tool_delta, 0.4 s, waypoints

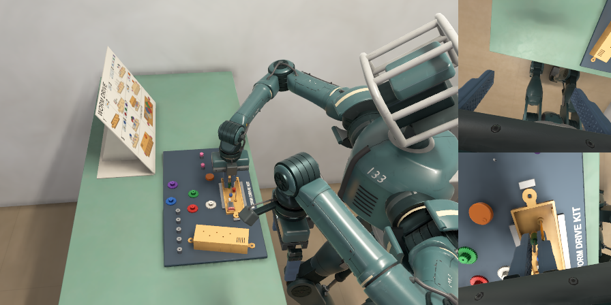R 24 1009 996, 0 100 1, 99 0 12, 10. L 125 720 530, 0 100 0, -11 0 99, 110. Base. Camera 1047, 1 66 75, 100 -2 0

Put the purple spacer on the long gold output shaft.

R500500496499500500515 L500500500 B500500500
